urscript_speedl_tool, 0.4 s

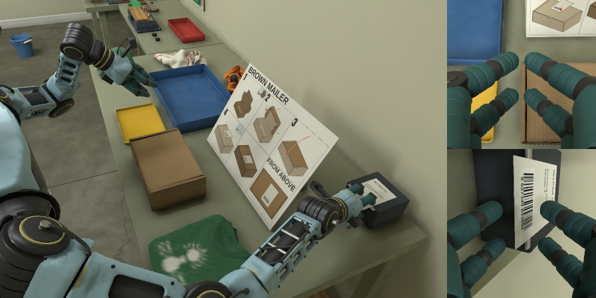R 364 649 565, 70 46 54, 43 -88 19, 30, tips 18 -23 131, 19 23 131, -19 23 131, -19 -23 131. L -206 486 854, 64 71 29, 41 0 -91, 4, tips 19 10 131, 19 -10 131, -19 -10 131, -19 10 131. Base. Camera 1579, 2 64 77, 100 -2 0

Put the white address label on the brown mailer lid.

speedl(in_tool([0.009, 0.001, 0.005, 0.00, -0.01, 0.00]), a=5) # right
rq_move(186) # right
set_thumb([0.000, 0.000, 0.000]) # right
set_index([0.000, 0.000, 0.000]) # right
set_middle([0.000, 0.000, 0.000]) # right
set_ring([0.000, 0.000, 0.000]) # right
speedl(in_tool([0.000, -0.001, 0.000, 0.00, 0.00, 0.00]), a=5) # left
rq_move(245) # left
set_thumb([0.000, 0.000, 0.000]) # left
set_index([0.000, 0.000, 0.000]) # left
set_middle([0.000, 0.000, 0.000]) # left
set_ring([0.000, 0.000, 0.000]) # left
set_base([0.000, 0.000, 0.000])
